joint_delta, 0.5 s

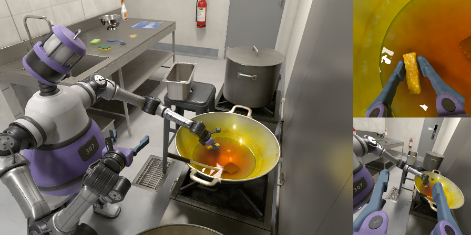R joints 54 22 -15 97 -65 85 -34, 467 -90 655, -18 98 -13, 98 18 -5, 100. L joints 47 35 -48 62 20 -69 -112, 662 453 220, 42 41 -81, 70 -71 0, 26. Torso joints 68. Camera 847 -606 1172, -31 76 -57, 93 37 -1

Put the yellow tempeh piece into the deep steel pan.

L508522508544514462492498
